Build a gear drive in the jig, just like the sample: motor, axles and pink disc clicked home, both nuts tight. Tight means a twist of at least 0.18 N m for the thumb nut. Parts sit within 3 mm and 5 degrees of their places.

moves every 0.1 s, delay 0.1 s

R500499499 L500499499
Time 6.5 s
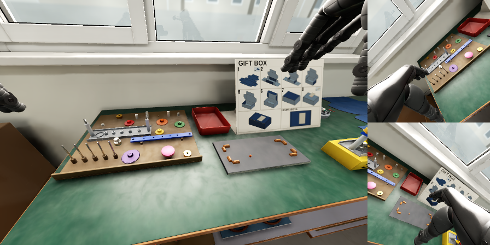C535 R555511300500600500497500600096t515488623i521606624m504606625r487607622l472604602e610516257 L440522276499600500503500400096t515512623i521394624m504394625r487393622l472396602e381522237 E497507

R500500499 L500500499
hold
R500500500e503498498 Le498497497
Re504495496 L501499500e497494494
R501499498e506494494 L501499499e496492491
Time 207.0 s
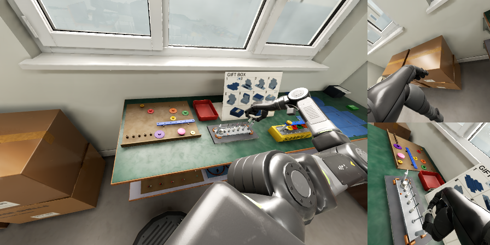C546 R608613371490599499416492554001t517534606i519556608m506544563r490542556l478542551e621570286 L391578255499600500571500429096t515512623i521394624m504394625r487393622l472396602e387544162 E454541

R499502500
R499501499
hold
hold
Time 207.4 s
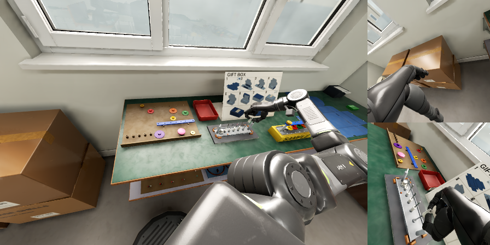C546 R609615371489599499417491554001t517534606i519556608m506544563r490542556l478542551e621571286 L391578255499600500571500429096t515512623i521394624m504394625r487393622l472396602e387544162 E454541

R499513500
R499526500
R499531499
R498527499
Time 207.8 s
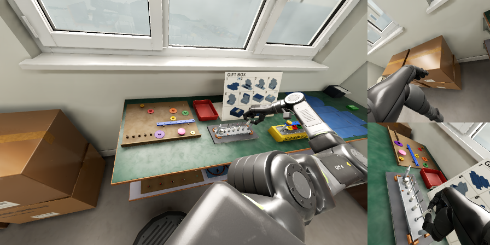C546 R609621371489599499417492554001t517534606i519556608m506544563r490542556l478542551e620573286 L391578255499600500571500429096t515512623i521394624m504394625r487393622l472396602e387544162 E454541

R498518499
R499510500
hold
R499500500
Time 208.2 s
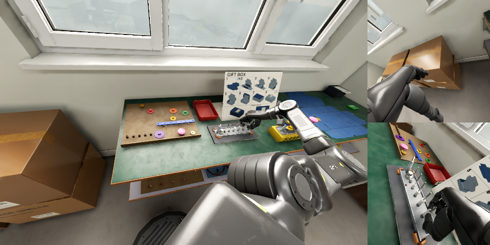C546 R608629370489599499417491554001t517535606i519556608m506544563r490542556l478542551e619576286 L391578255499600500571500429096t515512623i521394624m504394625r487393622l472396602e387544162 E454541

hold
hold
Rt501503499i501496498
Rt500500499i500499500
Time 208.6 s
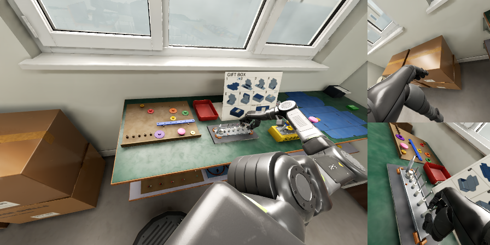C546 R608630371489599499417492554001t517535606i519556608m506544563r490542556l478542551e619576286 L391578255499600500571500429096t515512623i521394624m504394625r487393622l472396602e387544162 E454541

Rt500499500i500501500
Rt500498500i500502500
Rt500497500i500503499
Rt500497500i500503500
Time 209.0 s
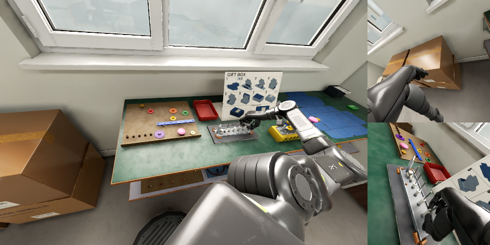C546 R608630371489599499417492554003t517533606i518558608m506544563r490542556l478542551e619576286 L391578255499600500571500429096t515512623i521394624m504394625r487393622l472396602e387544162 E454541

Rt500495500i499507500m500499504r500499504l501498502
Rt500497500m500498507l500499503
Rm500498507r500497504l501498506
Rm500500506r500499505l500500504
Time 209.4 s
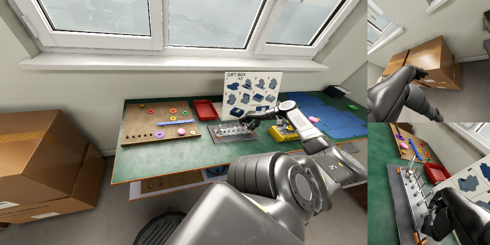C546 R608630371489599499417492554010t517529606i518563608m506544565r490541558l479541552e619576286 L391578255499600500571500429096t515512623i521394624m504394625r487393622l472396602e387544162 E454541

R499488500m500501505l500500502
R499470500r500501503l500500502
R492458501r500500502
R479460503500498500500r500500502e502491501
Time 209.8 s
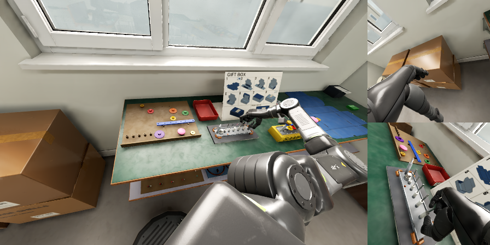C546 R608627371489599499417491554011t517528606i518565608m506543573r490540564l478540557e620574286 L391578255499600500571500429096t515512623i521394624m504394625r487393622l472396602e387544162 E454541

R464471506500497500500l500500501
R453487508500496500500
R448500508500496500500
R446506508500496500500
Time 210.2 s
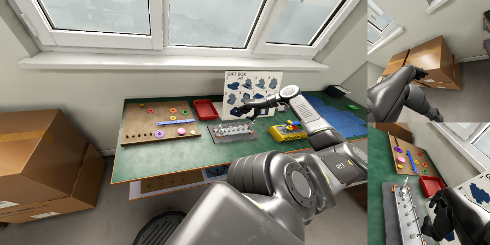C546 R596612373490599499415492551012t517528606i518565608m506543574r490540566l478540558e621571287 L391578255499600500571500429096t515512623i521394624m504394625r487393622l472396602e387544162 E454541

R446508508500496500500l501499501
R446508509500496500500
R447508509501496499500
R448507508501495499500e490497525
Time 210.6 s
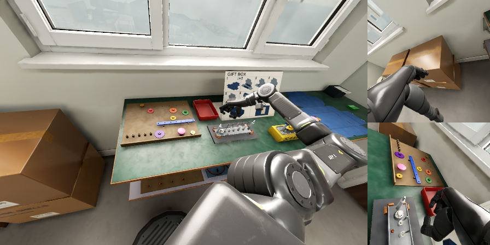C546 R576615376490600498412492547012t517528606i518565608m506543574r490540566l479539559e619569294 L391578255499600500571500429096t515512623i521394624m504394625r487393622l472396602e387544162 E454541

R447508507501495500500
R447507508501495500500
R447508508500495500500
R447508508500495500500
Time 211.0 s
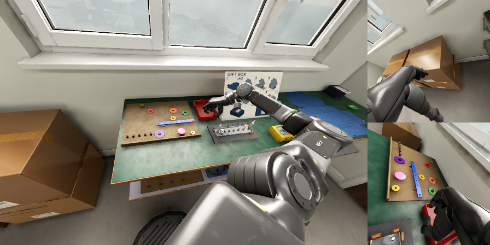C546 R552620380492600498408493540012t517528606i518565608m506543574r490540566l479539560e614566306 L391578255499600500571500429096t515512623i521394624m504394625r487393622l472396602e387544162 E454541

R448508508501496500500
R448507508501496500500
R448508508501496500500
R447508508501496500500e462481535
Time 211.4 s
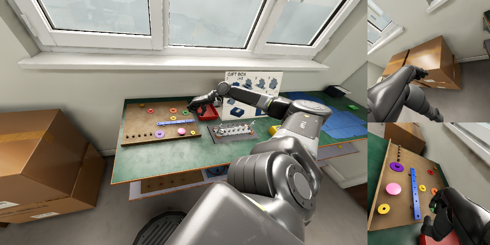C546 R530623384492600498406493533012t517528606i518565608m506543574r490540566l479539560e604558321 L391578255499600500571500429096t515512623i521394624m504394625r487393622l472396602e387544162 E454541

R449509508501496500500e462489532 Le501501500
R451511507500497500500e460495528
R460513505500498500500
R472515503501498501500
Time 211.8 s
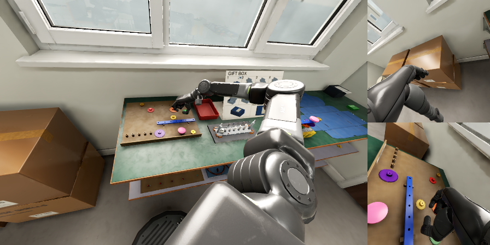C547 R511626387493600498404494528012t517528606i518565608m506543574r490540566l479539560e589551335 L392577254500600500571500429096t515512623i521394624m504394625r487393622l472396602e388543161 E454541

R485512502
R495505501
hold
R501499499
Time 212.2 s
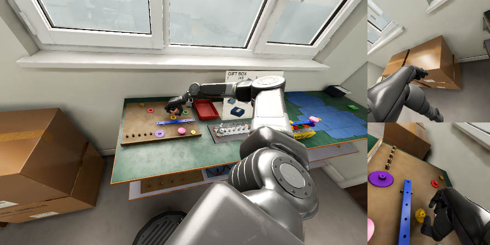C547 R501632388493600498404493526012t517528606i518565608m506543574r490540566l479539560e581552340 L391577254500600500571500429096t515512623i521394624m504394625r487393622l472396602e388543161 E454541

hold
hold
hold
R502498498
hold
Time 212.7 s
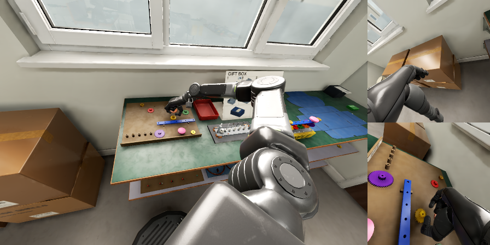C547 R501632388492600498404493526012t517528606i518565608m506543574r490540566l479539560e580553340 L391577254500600500571500429096t515512623i521394624m504394625r487393622l472396602e388543161 E454541

hold
hold
R500504496
R500510493
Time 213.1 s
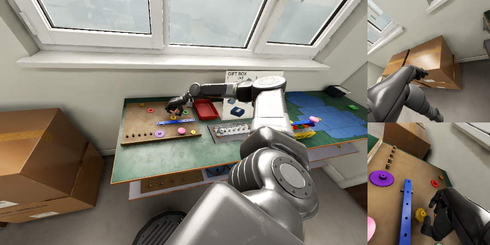C547 R501632388492600498404493526012t517528606i518565608m506543574r490540566l479539560e581552339 L391577254500600500571500429096t515512623i521394624m504394625r487393622l472396602e388543161 E454541

R501512494500500499500
R500510498
R500506499
hold
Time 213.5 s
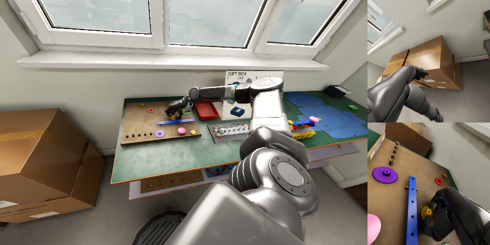C547 R501638387493600498404494526012t517528606i518565608m506543574r490540566l479539560e580554340 L391577254500600500571500429096t515512623i521394624m504394625r487393622l472396602e388543161 E454541

Rt500500501
hold
Rt500502501i500497500
Rt500505500i500495500
hold
Ri501495500
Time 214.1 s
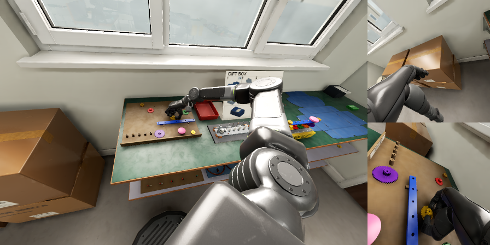C547 R501638387493600498404494526007t517531606i518562608m506543574r490540566l479539560e580554340 L391577255500600500571500429096t515512623i521394624m504394625r487393622l472396602e388543161 E454541

Rt500502500i501495500
Rt500497500i501495500
Rt500499499i500498498
Rt501503498i501497497m500500498r500501498l500500498
